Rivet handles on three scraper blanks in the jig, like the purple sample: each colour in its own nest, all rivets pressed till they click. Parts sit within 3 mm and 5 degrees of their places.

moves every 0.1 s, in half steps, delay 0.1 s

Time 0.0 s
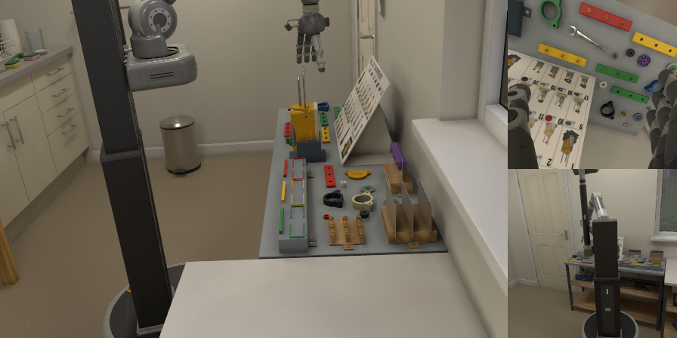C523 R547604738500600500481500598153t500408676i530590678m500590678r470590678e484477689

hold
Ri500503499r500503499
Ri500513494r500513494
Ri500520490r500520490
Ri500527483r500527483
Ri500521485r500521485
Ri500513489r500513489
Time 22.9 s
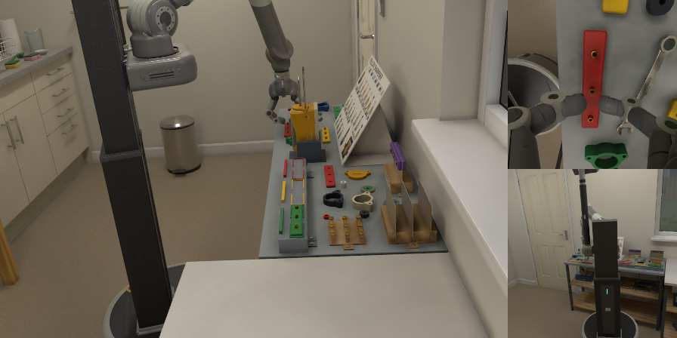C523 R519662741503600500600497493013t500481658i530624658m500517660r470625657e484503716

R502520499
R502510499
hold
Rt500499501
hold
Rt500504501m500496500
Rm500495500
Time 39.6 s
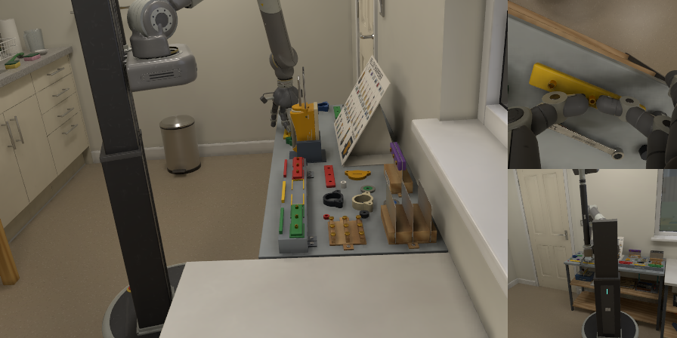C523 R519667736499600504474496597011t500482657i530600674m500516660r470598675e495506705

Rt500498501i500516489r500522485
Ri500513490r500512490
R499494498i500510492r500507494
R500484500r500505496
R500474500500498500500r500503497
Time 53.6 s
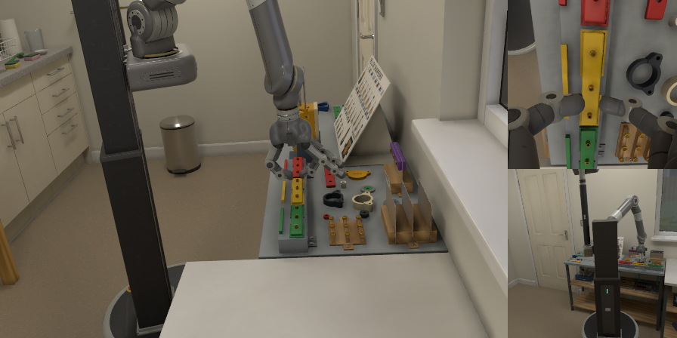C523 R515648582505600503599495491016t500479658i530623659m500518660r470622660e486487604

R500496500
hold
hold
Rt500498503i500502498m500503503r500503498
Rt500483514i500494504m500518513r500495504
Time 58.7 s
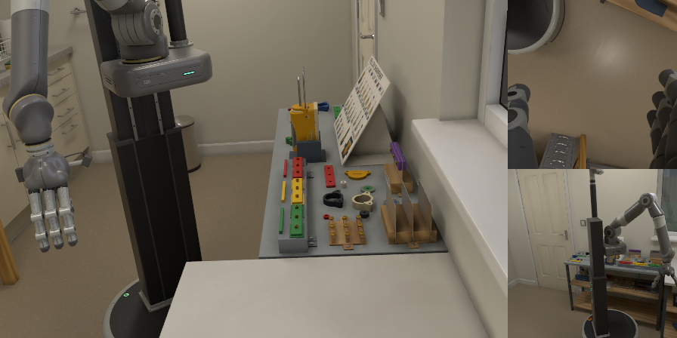C523 R373639527505600496520495402153t500407676i530591678m500590678r470591678e389480566

B500500429
B500500432
B500500436
B500500440
B500500444
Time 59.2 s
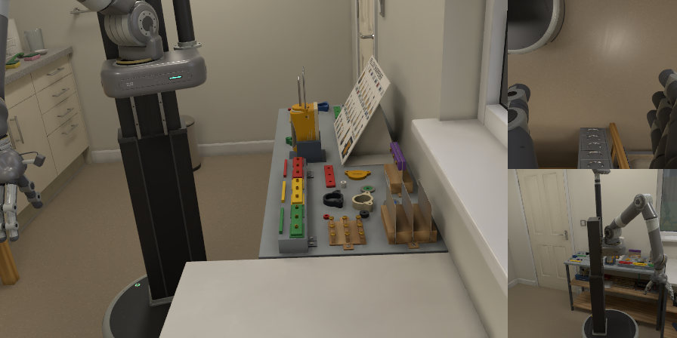C523 R339639542503600495490495401153t500407676i530591678m500590678r470591678e368480574

B500500449
B500500454
R502498499 B500500459
B500500464
B500500469
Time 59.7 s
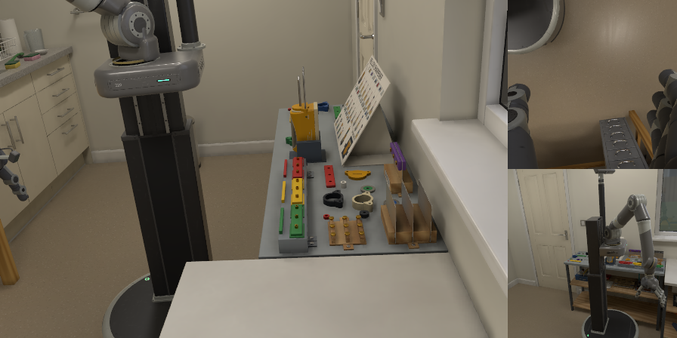C523 R320638556502600494472495404153t500407676i530591678m500590678r470591678e354480583

B500500475
B500500481
R502500499 B500500487
B500500492
B503500497
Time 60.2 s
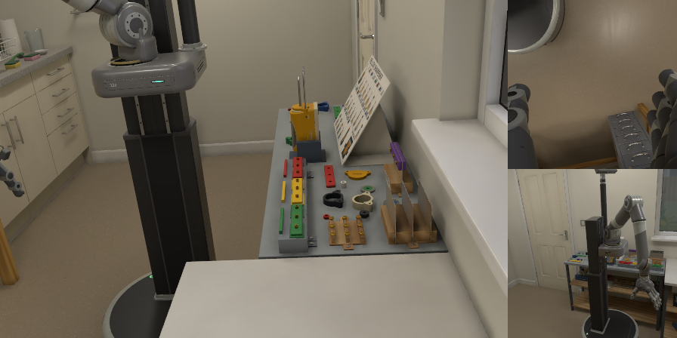C523 R314638563502600494465495406153t500407676i530591678m500590678r470591678e348480588

B512500500
B524500501
B527500501
R499502496 B519500500
B507500503
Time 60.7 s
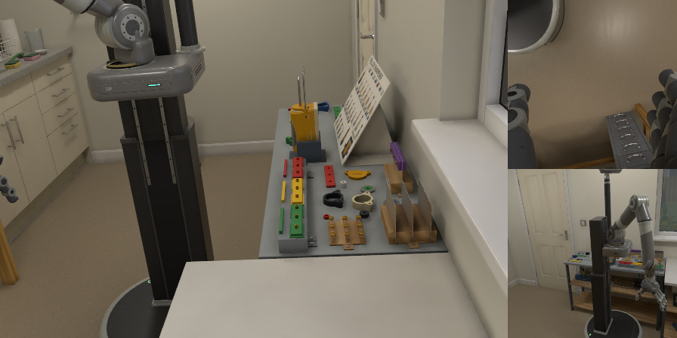C523 R313639553502600494465495407153t500407676i530591678m500590678r470591678e347479580

B500500513
B498500528
R504500495 B499500542
B500500554
R502500499 B501500562
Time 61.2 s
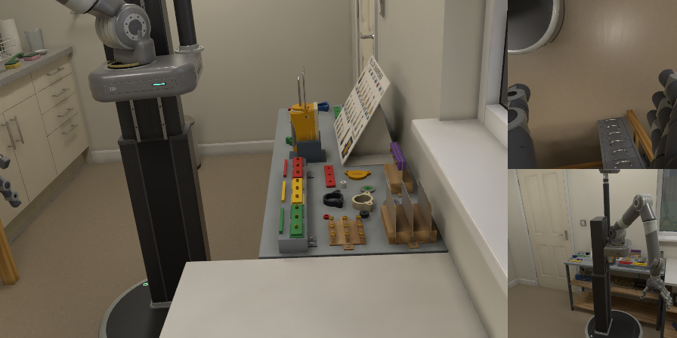C523 R322638544503600494474495404153t500407676i530591678m500590678r470591678e352480574

B500500568
B500500571
B500500571
B500500568
B500500561
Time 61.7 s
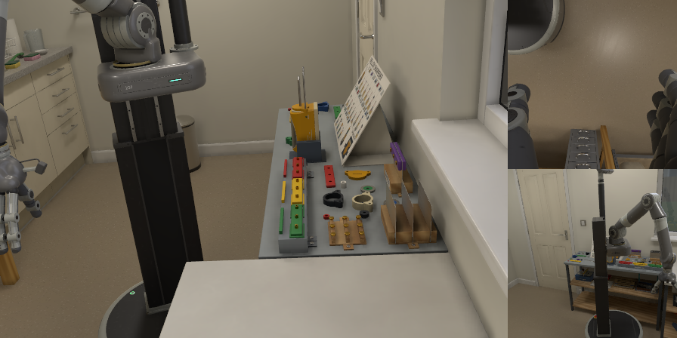C523 R350639525504600495500495400153t500407676i530591678m500590678r470591678e371480561

B500500552
B500500541
B500500528
R498500500 B500500513
R496500502
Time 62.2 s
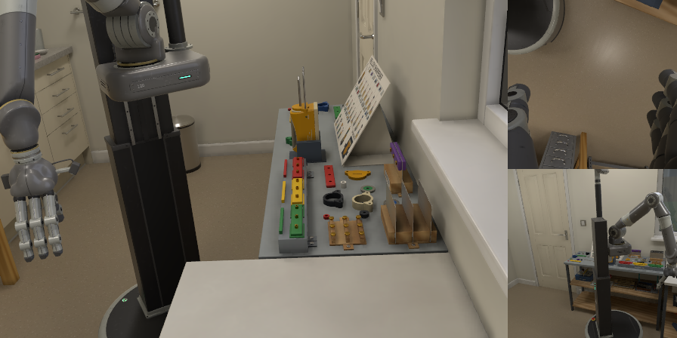C523 R369639518504600496517495401153t500407676i530591678m500590678r470591678e386480556

hold
hold
hold
R524500501500494500500t500506500i500494500m500494500r500493500
R548500503500488500500t500512500i500488500m500487500r500487500
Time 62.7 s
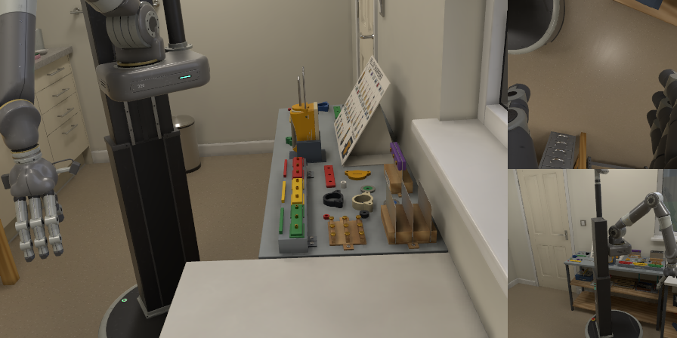C523 R369639518504600496517495401153t500407676i530591678m500590678r470591678e386480556

R576498503498482500500t500511500i500488500m500488500r500488500
R596498502498476500500t500510500i500489500m500489500r500489500
R605500506498474498500t500508500i500489500m500488500r500488500
R607500506498474498500t500506500i500489500m500488500r500488500
R607498506498474498500t500506499i500489500m500489500r500488500
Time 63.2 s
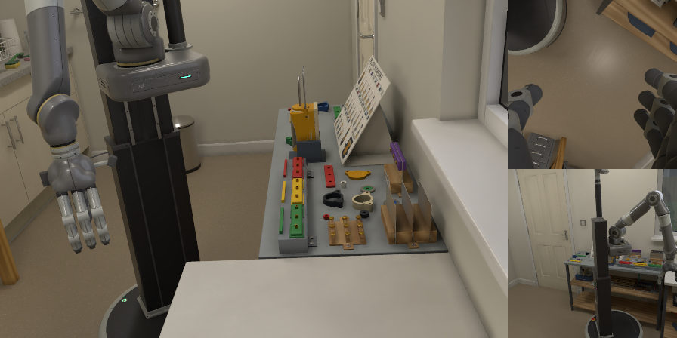C523 R393638519506600495537493407123t500423677i530571678m500570678r470569678e396477556

R607498508498474500500t500507499i500489500m500488500r500488500
R607498510498472498500t500508499i500489500m500488500r500488500
R607498508498472498500t500509500i500489500m500488500r500488500
R607498510498472498500t500510500i500488500m500488500r500488500
R607500510498472498500t500511500i500488500m500488500r500488500
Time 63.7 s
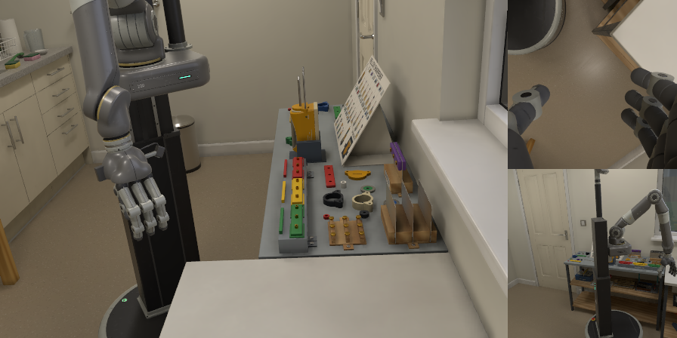C523 R423638521508600495560491420095t500434676i530554678m500552678r470551678e412475555

R607500510498472498500t500511500i500488500m500488500r500488500
R605498512498472498500t500511500i500488500m500488500r500488500
R605498514498472498500t500510500i500488500m500488500r500488500
R605498514498472498500t500511500i500488500m500488500r500488500
R607498514498472498500t500512500i500487500m500488500r500488500
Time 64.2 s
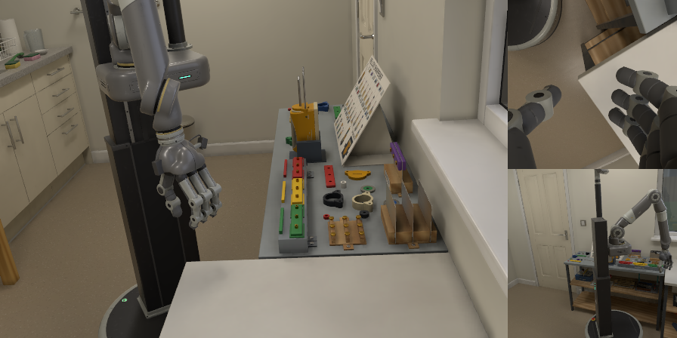C523 R450638524510599496577489438065t500448676i530537678m500535678r470535678e430476557

R605498514498470500500t500512500i500487500m500488500r500488500
R605498516498472500500t500512500i500487500m500488500r500488500
R607498518498474498500t500512500i500494500m500494500r500494500
R605498516498474498500t500513500i500494500m500495500r500495500e559512522
R605496516498474498500t500513500e560514524
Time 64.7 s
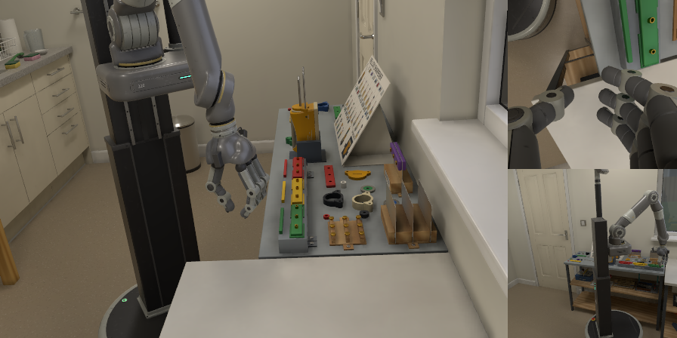C523 R480637529512599497591488461031t500464676i530519679m500518678r470518678e448478562

R605496516498478498500t500513500e557514523
R605498516500480498500t500504499i500497499m500497499r500498499e555518523
R603498516500482498500t500512495i500492497m500492497r500493497e553522523
R605496516498484498500t500503499i500499499m500499499r500499499e552522525
R605496516498488498500t500510497i500496499m500497499r500496499
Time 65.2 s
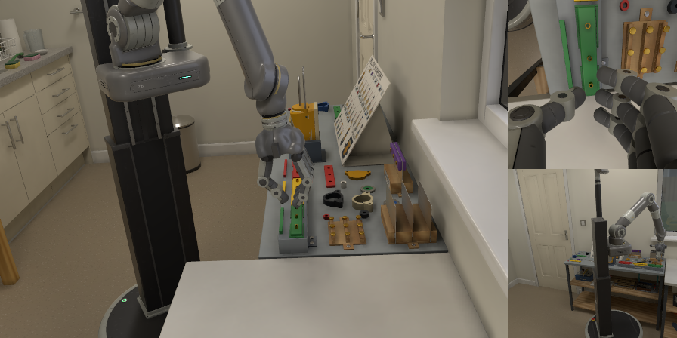C523 R509637533513599499597487481012t500479675i530514677m500513677r470514677e465483569

R605496516498490498500t500515495i500494498m500494498r500494498
R605498516500492500500t500516493i500492497m500493497r500493497
R605498516t500494504i500506502m500505502r500506502
R605496516t500491505m500506502
R605496514498498498500
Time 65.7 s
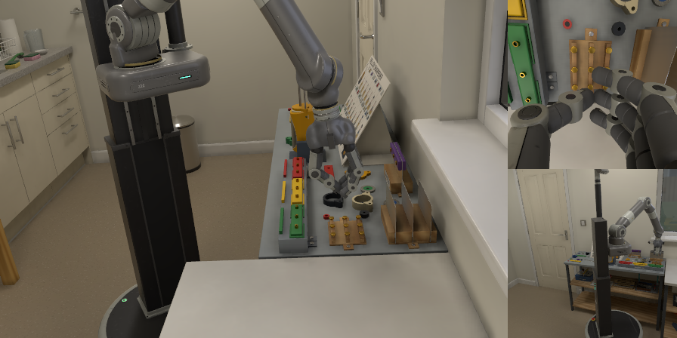C523 R542636538513599499599487490001t500488673i530511677m500512677r470511676e479491576

R603496510i500503501
R597498508
R574498506
R550498501
R524498499
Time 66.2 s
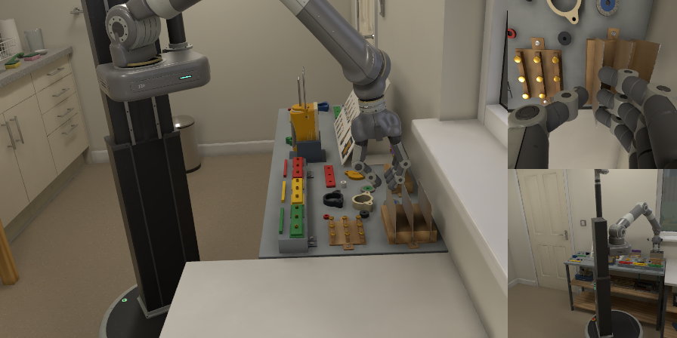C523 R566635541513599499599487491010t500483676i530516678m500516678r470516678e491504582

hold
hold
hold
R500506492
R501512486
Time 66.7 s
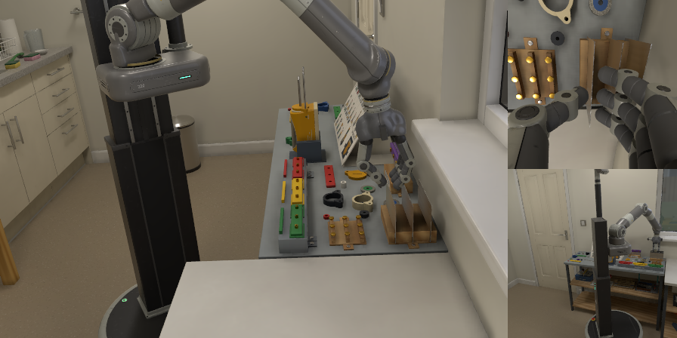C523 R568635541514599498599486491010t500483676i530516678m500516678r470516678e492506583

R501514484
R501512486
R500516492
R498520498
R500522500
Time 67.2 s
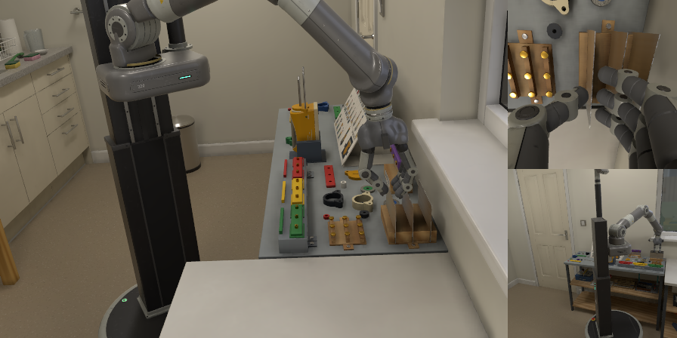C523 R568640537513599499599486491010t500483676i530516678m500516678r470516678e493510580

R500524500
R500522500
R500518500
R500510500
R498504500
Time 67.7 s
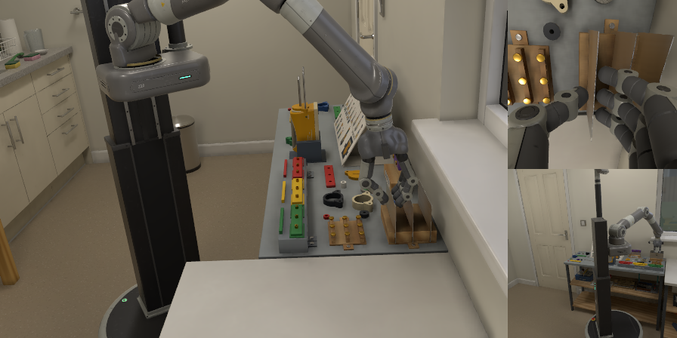C523 R568645538514599499599486491010t500483676i530516678m500516678r470516678e494515579

hold
hold
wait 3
R500500502
hold
hold
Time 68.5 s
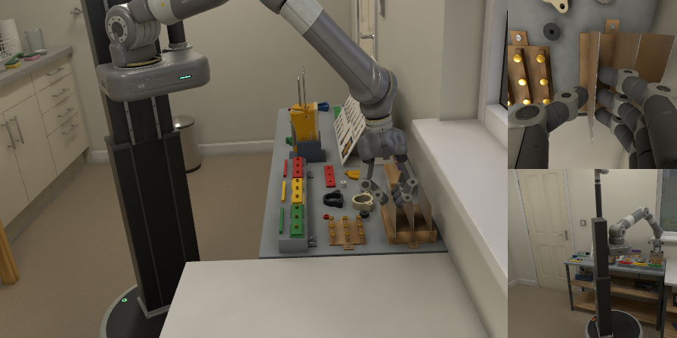C523 R568645538514599498599486491010t500483676i530516678m500516678r470516678e494515579

hold
Rt500505500i500495500m500495500r500495500
hold
Rt500505500i500494500m500495500r500495500
Rt500505500i500494500m500495500r500495500
R500494500t500501500i500499500m500499500r500499500
R500488500t500513494i500494497m500494497r500494497
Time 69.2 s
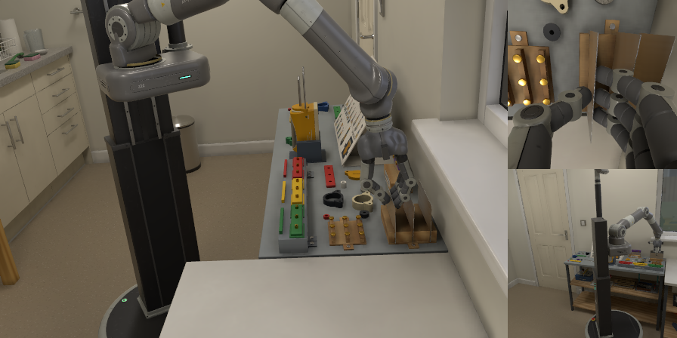C523 R568645538514599498599486491000t500487676i530510678m500511678r470511678e494515579

R500478500t500525486i500487493m500488494r500487494
R500466500t500534478i500482490m500483491r500482491
R496456500500500498500t500532480
R492452502498500496500i500482491m500483492
R479452509495500490500i500482492
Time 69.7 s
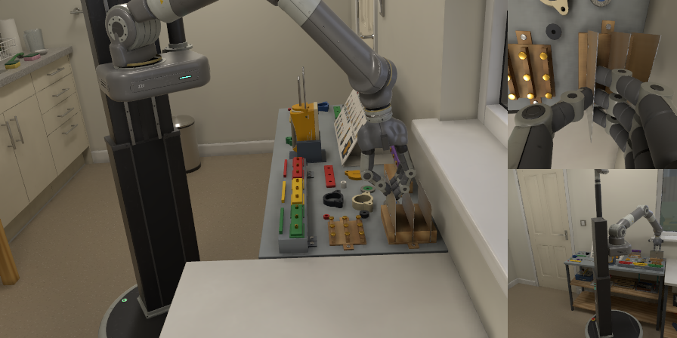C523 R568638538514599498598486490000t500491675i530508677m500508677r470509677e492509580

R463454520493502484500
R451456525489504479500
R444464527486504475500
R438474530486504473500
R434480532486504471500
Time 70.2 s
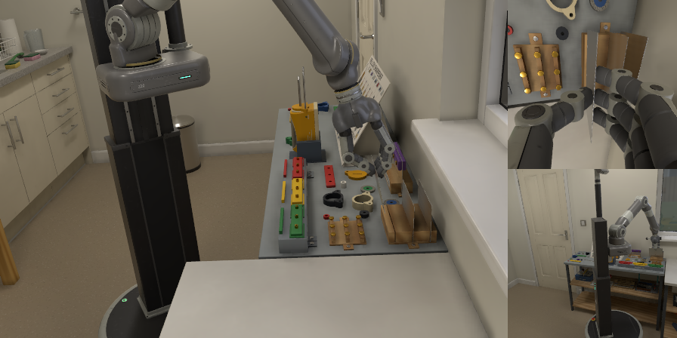C523 R558627543531595489594468490000t500491675i530508677m500508677r470509677e480487583

R430484530486502471500
R425488527486502471500
R423492523488502469500
R417496519490500467500
R413500513492498464500
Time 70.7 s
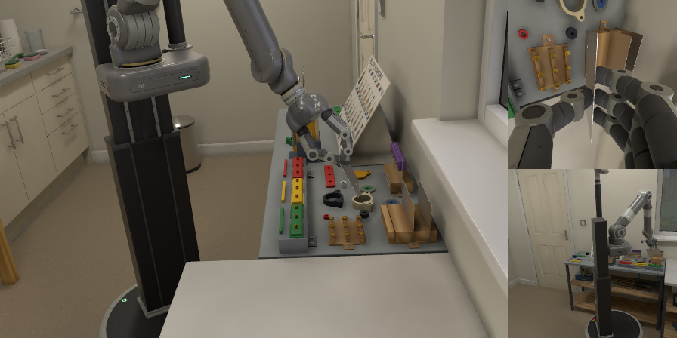C523 R541622550553582477583444493000t500491675i530508677m500508677r470509677e461477573

R410504507494496464500
R408508502498494466500
R405514494500492466500
R401520488500490464500
R405526486502490464500
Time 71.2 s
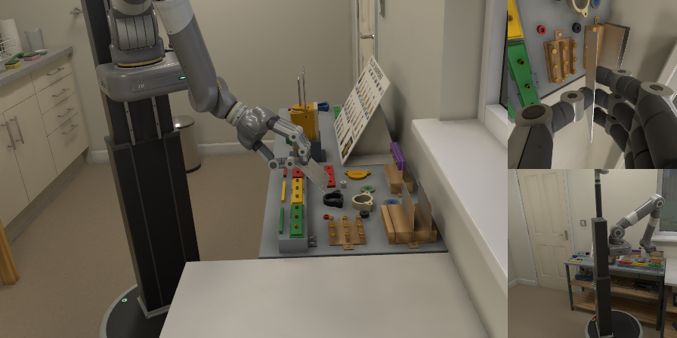C523 R517622552576560474561421498000t500491675i530508677m500508677r470509677e437489548

R413530487502490464500e388610437
R423538487502490464500e401614452
R433546484502490466500e410618465
R445552483502492466500e422626477
R455556483502492466500e433626486
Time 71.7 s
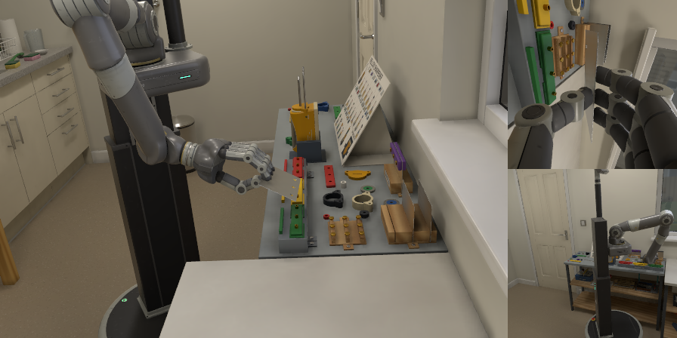C523 R492630548595528483529404501000t500491675i530508677m500508677r470509677e407518532

R467560484502492468500e450626495
R475564483502492470500
R487556489501494476500
R500544492499498486500
R504526496500500494500
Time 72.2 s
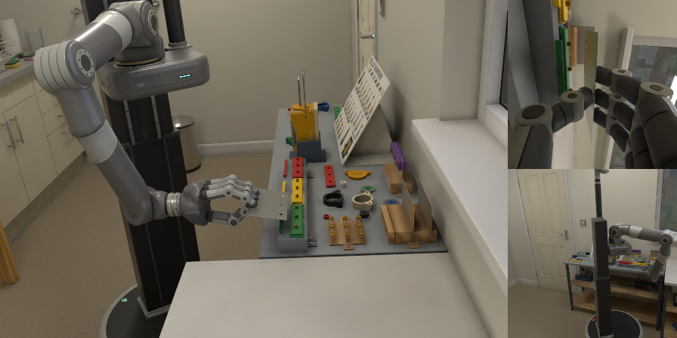C523 R483646544600499491499400500000t500491675i530508677m500508677r470509677e394552531

hold
hold
hold
hold
hold
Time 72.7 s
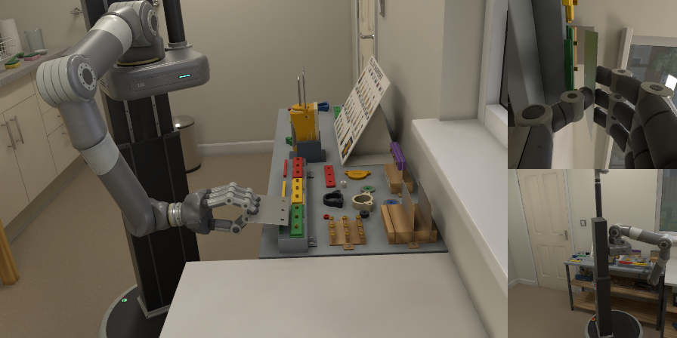C523 R484649543600497491497400500000t500491675i530508677m500508677r470509677e394557532

hold
R502500498
hold
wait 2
R516504501
R532510500
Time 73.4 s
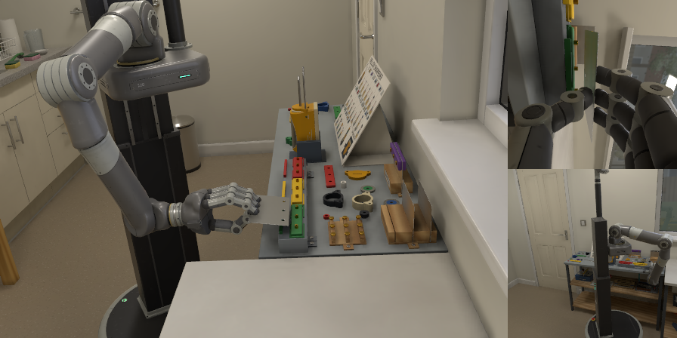C523 R484649543600497491497400500000t500491675i530508677m500508677r470509677e394557532

R538512500502502500500
R536512500
R522514501
R506514500
R498508500
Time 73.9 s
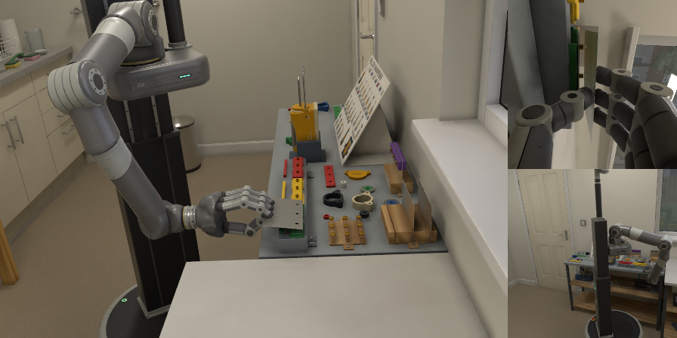C523 R493653543599497490497400499000t500491675i530508677m500508677r470509677e399561532

R494502502i500482491r500482491
R494502500
R496504500
R498504500
R498504500
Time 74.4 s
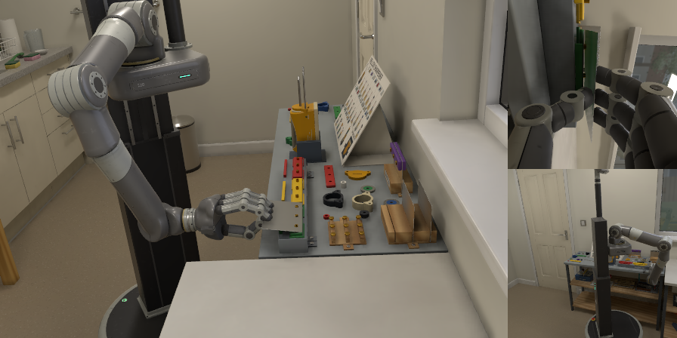C523 R492654543599497490497400499000t500491675i530508677m500508677r470509677e398563532

R498508500
R500512500
R500512500
R500512500
hold
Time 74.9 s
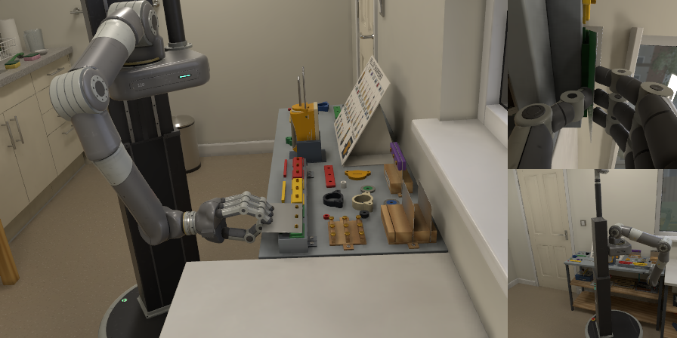C523 R492657543599496490496400499000t500491675i530508677m500508677r470508677e399565533

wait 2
Rt500517492i500491496m500491497r500491496
Rt500501500i500499500m500499500r500499500
Rt500499500i500501500m500501500r500501500
Rt500498500i500502500m500503500r500502500
Rt500497499i500504499m500504499r500503499
Rt500497499r500503499
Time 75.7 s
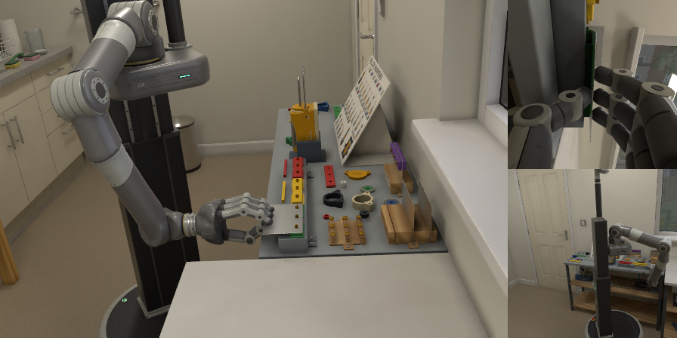C523 R492658543599497490497400499000t500488676i530510678m500510678r470511678e399566533

hold
Rt500498500i500502501m500501501r500502501
R496500502t500498501i500502501m500502501r500502501
R488500503t500498501i500502501
R474500502
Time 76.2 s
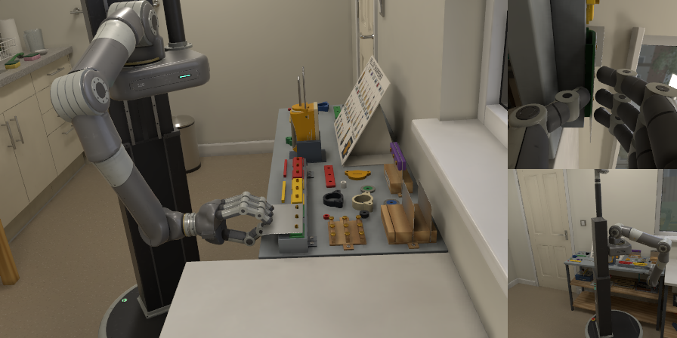C523 R492658543599497490497400499006t500485675i530514678m500514677r470514677e398566533

R462500502t500498500
R460492504t500497500i500502500m500502500r500503500
R464476506500502504500
R482454505501504510500i500502500
R510430503501508518500
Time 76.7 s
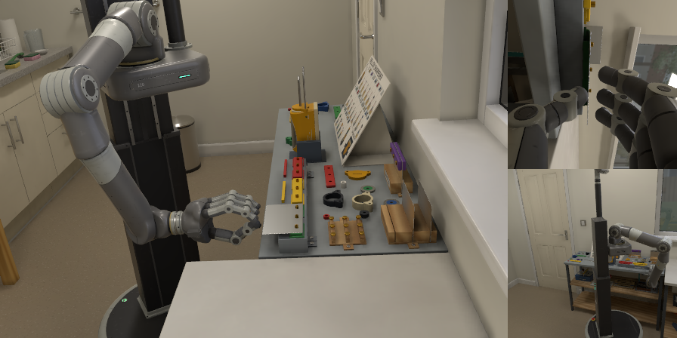C523 R482655544599498489498400499012t500482676i530516678m500516678r470516678e393562533

R540422504502510526500e539376482
R568428502504508530500
R588442499504506532500
R596456498504504532500
R598466498504500532500e609390522
